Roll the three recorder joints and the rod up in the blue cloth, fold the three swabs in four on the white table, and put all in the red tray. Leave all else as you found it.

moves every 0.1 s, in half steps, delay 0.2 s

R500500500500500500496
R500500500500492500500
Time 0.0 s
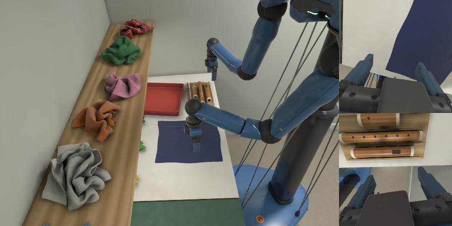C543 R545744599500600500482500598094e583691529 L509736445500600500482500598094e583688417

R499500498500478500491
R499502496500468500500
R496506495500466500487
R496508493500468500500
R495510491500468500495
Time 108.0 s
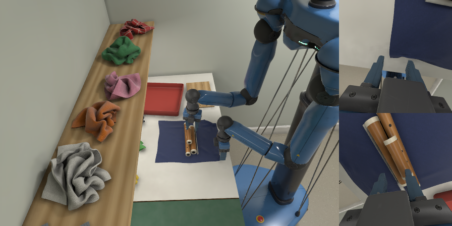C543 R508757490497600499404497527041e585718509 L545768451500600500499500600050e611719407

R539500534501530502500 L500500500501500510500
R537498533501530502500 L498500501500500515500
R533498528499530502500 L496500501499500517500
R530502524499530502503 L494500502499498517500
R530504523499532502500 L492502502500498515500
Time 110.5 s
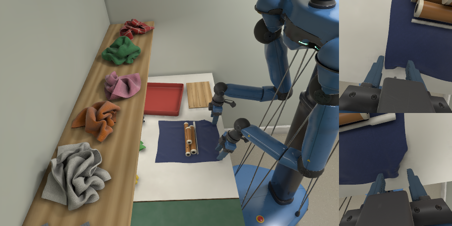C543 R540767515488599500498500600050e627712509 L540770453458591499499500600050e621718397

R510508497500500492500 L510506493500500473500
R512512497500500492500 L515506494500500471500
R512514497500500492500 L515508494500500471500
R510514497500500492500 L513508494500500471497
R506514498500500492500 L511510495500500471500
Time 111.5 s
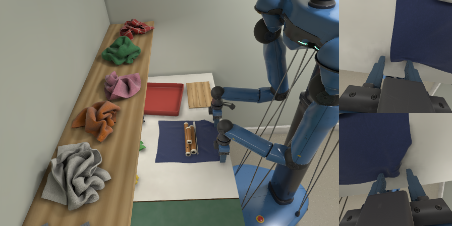C543 R544773514500600500498500600047e624713510 L545774450500600501499499600045e612719406

hold
R500502500500500500497
R500502500500500500497
hold
hold
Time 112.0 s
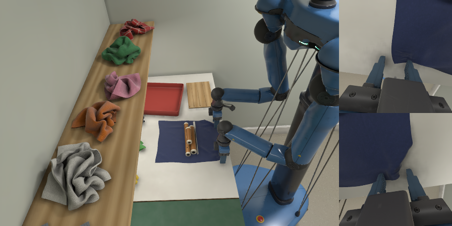C543 R544775514500600500498500600047e624713509 L545775450500600500499500600045e612719406

hold
hold
R500502500502500499478 L500502500500500500478
hold
hold
hold
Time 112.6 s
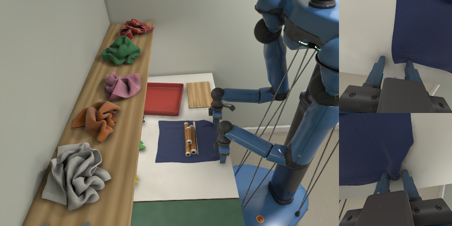C543 R544775514500600500498500600024e624713510 L545775450500600501499499600045e612719406

hold
L499502498498500499497
hold
hold
R501502502500500500490 L501502498498498501490
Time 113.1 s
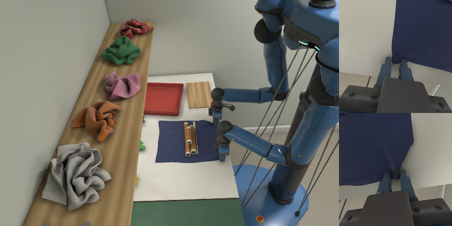C543 R544775514500600500498500600023e624713510 L545775450500600501499499600021e612719406

R501502502500500500490 L501502498498498501490
R501502502502500499490 L502502499500500500494
L500502500500500500494
R501502502502500499494
R501502502500500500493
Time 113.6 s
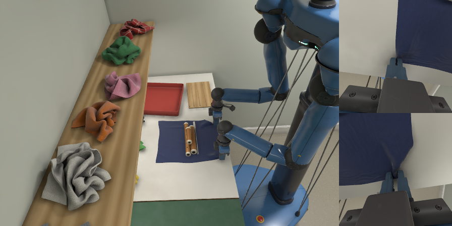C543 R544775514500600500498500600013e624713510 L545775450500600501499499600002e612719406

hold
hold
hold
hold
hold
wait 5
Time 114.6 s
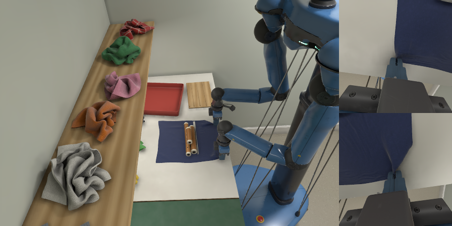C543 R544775514499600499498501600005e624713510 L545775451500600501498499600002e612719406

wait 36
R499498502 L499498498
R494490502 L495492497
R490482501 L491482498
R490476501 L489474499
R490472501 L487472500
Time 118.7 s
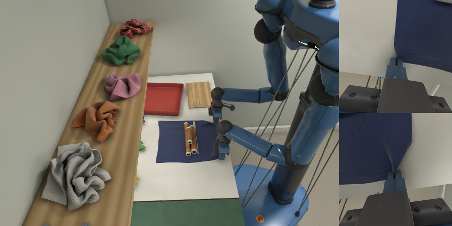C543 R543774513500600499498501600004e623714510 L544774451500600501499499600002e611719407

R489472499 L489474499
R489476499 L491478498
R494484500 L494484500
R498492501502500499495 L496492499
hold
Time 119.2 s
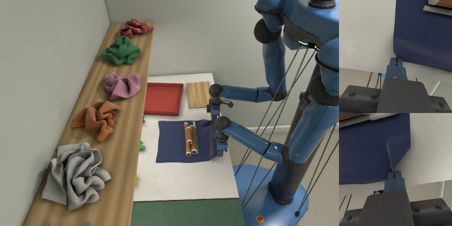C543 R540768513500600499498501600003e620714510 L542768451500600501498499600002e609719408

hold
hold
hold
hold
hold
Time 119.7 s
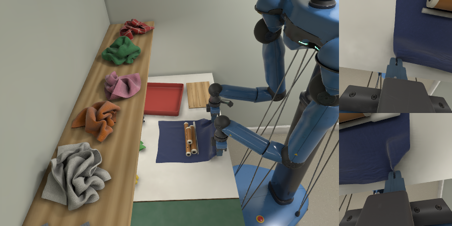C543 R540767513500600500498500600002e620715510 L541767451500600500498500600002e608718408

hold
R494492502501500502500 L496492499
R488484501499500504500 L490484501
R481476499499500504500 L482476501
R477470499501500504500 L475470499
R472468498501500504500 L471468500
R470470498499500504500 L469472501
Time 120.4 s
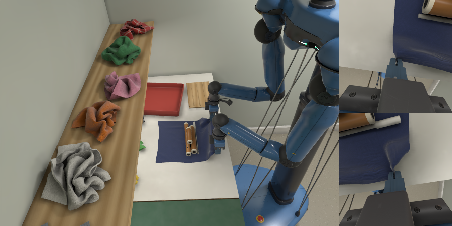C543 R537763513497600500498500600002e619715510 L538763451500600500498500600002e606718409

R470476498499500504500 L469476501
R470480498 L469480501
R466482498501500502500 L466482499
R464484498501500502500 L465484500
R464486498501500502500 L465486500
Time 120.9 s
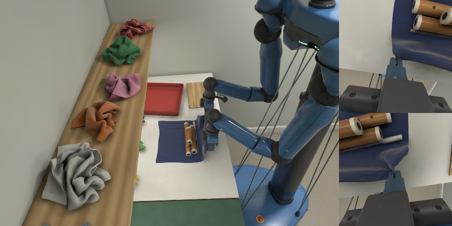C543 R528755512494600500498500600002e609717511 L529756451500600500498500600002e597717414

R462488499499500502500 L463486501
R462490499499500502500 L463490501
R464494498501500502500 L463494501
R462498499 L462498499
R460502499499500498500 L460502497
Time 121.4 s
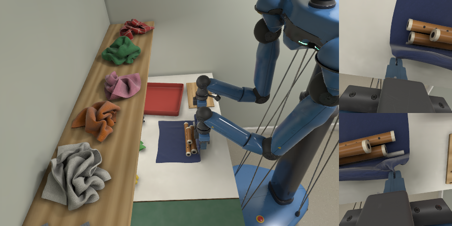C543 R518753512492600500498500600002e600718511 L519753451500600500498500600002e590715417

R458506500501500496500 L460506499
R460508499501500496500 L460508499
R468506499499500496500 L468508499
R479502500499500496500 L479504500
R492500500 L490500501
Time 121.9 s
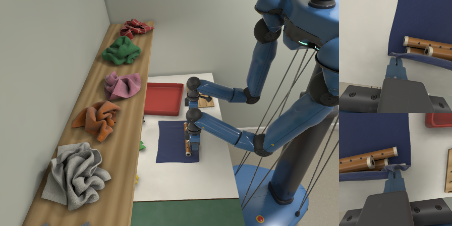C543 R507754512495600500498500600002e588719511 L508754451500600500498500600002e581712419

hold
hold
hold
hold
R498500499502486499500 L500500500500514500500
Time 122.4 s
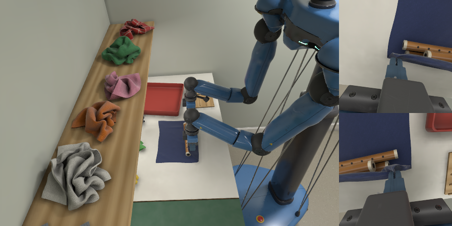C543 R506754512496600500498500600002e584718511 L506755451500600500498500600002e579711420

R496500499502474499500 L498502501500528500500
R496502499500470500500 L496502499500532500500
R494502500499468498500 L494500500500530500500
R492502500501468498500 L492500500500530500500
R490502501502470499500 L489502499500532500500
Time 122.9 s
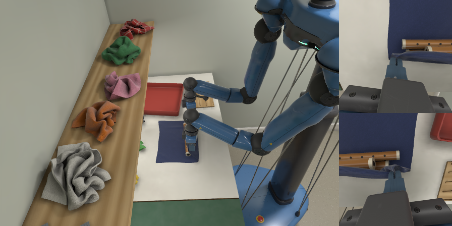C543 R504755512497600500476500597002e583718511 L506755451500600500520500598002e578710420

R489502499500470500500 L487504500500532500500
R489504499500468500500 L487504500500530500500
R487504500500468500500 L489504499500530500500
R487502500499470498500 L489502499500530500500
R489502499501470498500 L487502500500530500500
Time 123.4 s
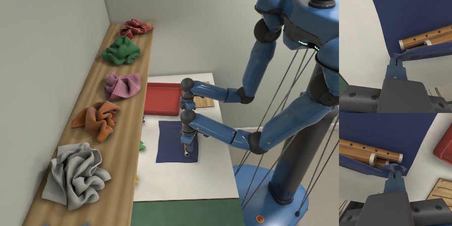C543 R502756512498600500451499587002e581718511 L503756451500600500546500589002e576709421

R490502501502470499500 L490502501500530500500
R492502500500468500500 L492502500501532502500
R494502500500468500500 L494502500501532502500
R496500499500470500500 L496502499500530500500
R496500499502472499500 L498500499500528500500
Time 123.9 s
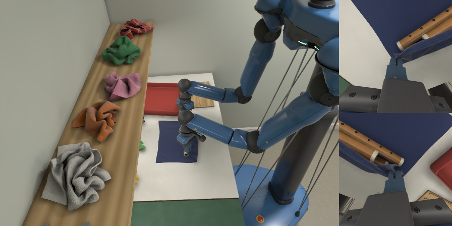C543 R499756512499600500427500569002e577717511 L500757451500600500570500571002e574708421

R498500501502482499500 L498500501500518500500
hold
hold
hold
hold
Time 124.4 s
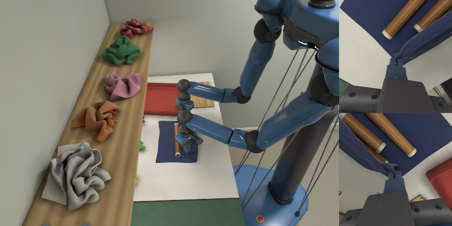C543 R498757512500600500417500556002e576717511 L499757451500600500581500558002e573708421

hold
hold
hold
hold
hold
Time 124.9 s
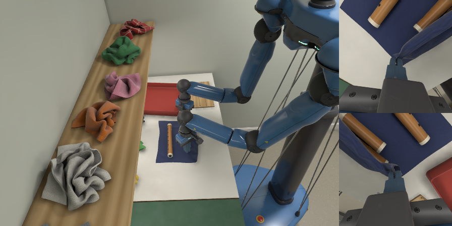C543 R498757512500600500417500556002e576717511 L499757451500600500581500558002e573708421

hold
hold
hold
hold
hold
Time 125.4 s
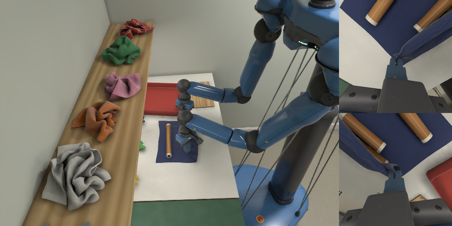C543 R498757512500600500417500556002e576717511 L499757451500600500581500558002e573708421

R506498500500512500500 L506498500500488500500
R515498500500524500500 L515498500500476500500
R527498500500528500500 L527498500500472500500
R536498502500528500500 L537498499500472500500
R542498502500528500500 L542498500500472500500
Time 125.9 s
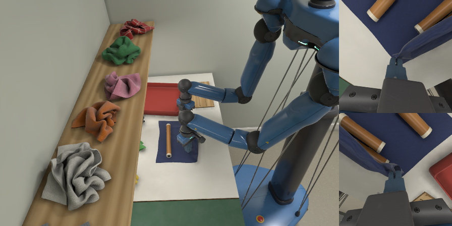C543 R500756512500600500424500565002e578717511 L501757451500600500574500567002e574708421

R546498501500528500500 L546498501500472500500
R546498501500528500500 L546498501500472500500
R544500502499528498500 L544500502499472498500
R540502503499528498500 L542502500499472498500
R540506501500528500500 L540504501500472500500
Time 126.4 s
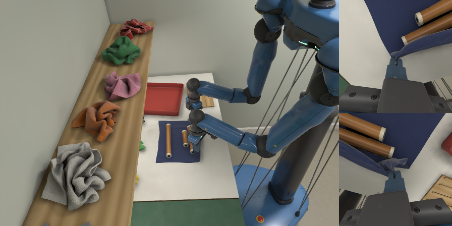C543 R512756512500600500445499583002e589719511 L513756451500600500553500585002e584713419

R540508501500528500500 L540508501500472500500
R540512503500528500500 L542512500500472500500
R542516502500528500500 L542516500500472500500
R542518500500528500500 L540518501500472500500
R538518501500528500500 L537520499500472500500
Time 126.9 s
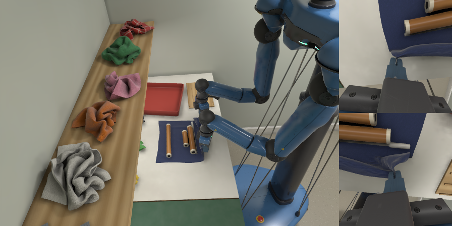C543 R525759513500600500472500596002e603718511 L526759451500600500525500597002e595716415

R536520502500526500500 L537520499499474498500
R536522502500518500500 L535522500499482498500
R536526502500510500500 L535526500502490499500
R536530502500506500500 L537530499502494499500
R538532501500506500500 L537532499500494500500
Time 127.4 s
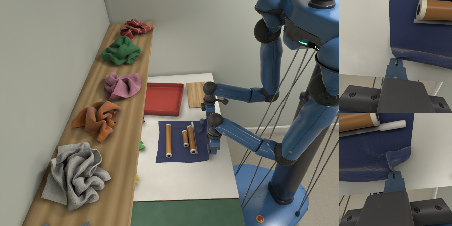C543 R535765513500600500491500600002e615716511 L536765451500600500505500600002e604718411

R534532502500506500500 L533532499500494500500
R530530502500506500500 L529530500500496500500
R521524502500506500500 L523524500500496500500
R514516504500504500528 L515516495500494500528
R506506507 L507506494
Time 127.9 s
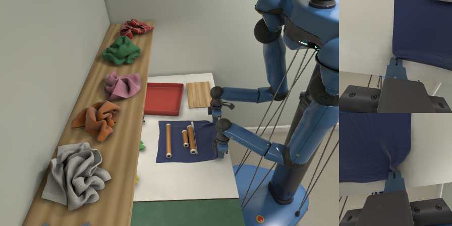C543 R543773513500600500497500600002e623714510 L544773451500600500501500600002e610719407

R502500508 L502500493
R500500506 L500500494
hold
hold
hold
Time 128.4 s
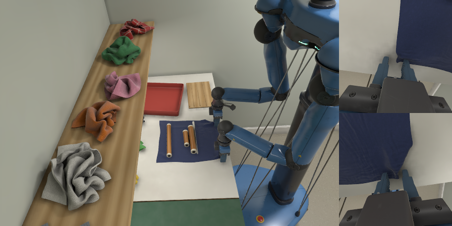C543 R545775514500600500498500600030e624713509 L546775450500600500499500600030e612719406

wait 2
R500488500500490500500 L499488498500512500500
R498478499500478500500 L498478499500522500500
R497472497500474500500 L496472501500526500500
R495470497500472500500 L496470501500528500500
R491472498500470500500 L492474500500530500500
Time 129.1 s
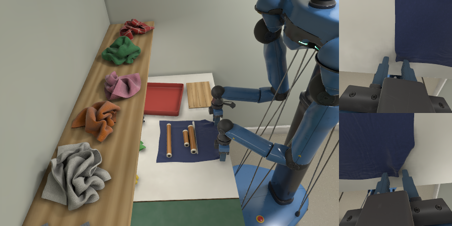C543 R544771514500600500487500599030e624713509 L545771450500600500510500600030e612719406

R489480497500468500503 L486482502500532500503
R484484494500468500500 L481484506500532500500
R476484495500468500504 L478484509500532500505
R469484494500468500500 L472486510500532500500
R467486493500468500500 L468486512500532500500
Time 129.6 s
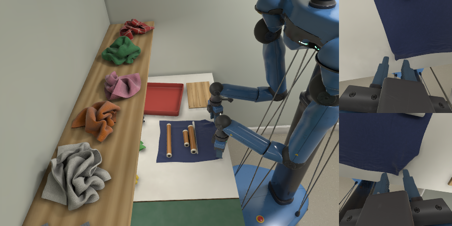C543 R541765513500600500459500591034e621714510 L542765451500600501539499592030e609719408

R465486494500468500500 L465486515500532500500
R460486493500468500503 L463488515498532501503
R458488492500468500500 L461490516498532501500
R456490492500468500500 L461492516500530500500
R456492492500470500500 L460492514502530499500
